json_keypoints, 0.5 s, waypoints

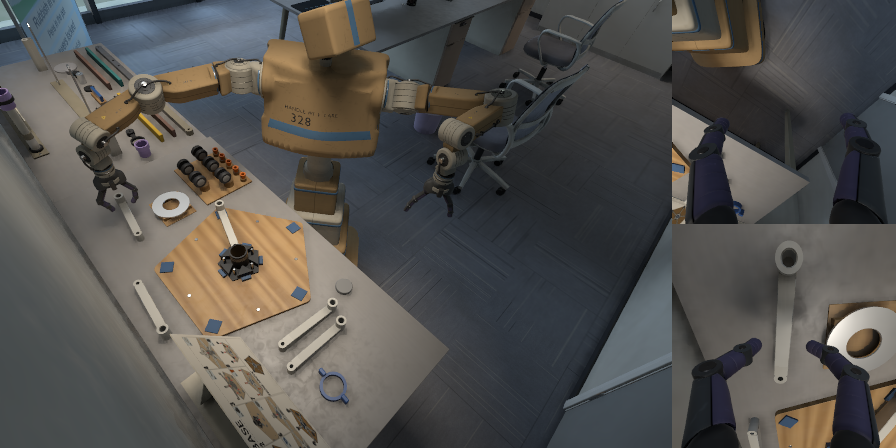R 354 -644 82, -1 0 -100, -69 73 1, 52, tips 0 -34 146, 0 34 147. L 300 403 183, 0 0 -100, 0 100 0, 126, tips 0 75 146, 0 -74 147. Base. Camera 1153 83 1067, -64 1 -76, -9 99 9
{"right": {"points": [355.4, -644.1, 201.6, 379.1, -670.2, 81.4, 329.7, -618.0, 81.8], "thumb": [0.0, -34.4, 145.8], "index": [0.0, 34.0, 146.6]}, "left": {"points": [300.3, 402.9, 303.3, 300.0, 475.6, 183.1, 300.2, 329.5, 183.5], "thumb": [0.0, 74.6, 146.0], "index": [0.0, -74.0, 146.6]}, "base": [0.0, 0.0, 0.000]}

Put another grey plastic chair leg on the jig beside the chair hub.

{"right": {"points": [360.7, -637.7, 183.3, 385.1, -664.0, 63.3, 336.4, -611.1, 63.3], "thumb": [0.0, -34.0, 146.0], "index": [0.0, 33.7, 146.6]}, "left": {"points": [300.4, 402.8, 303.2, 300.0, 475.6, 183.0, 300.3, 329.5, 183.5], "index": [0.0, -74.1, 146.5]}, "base": [0.0, -0.1, 0.000]}
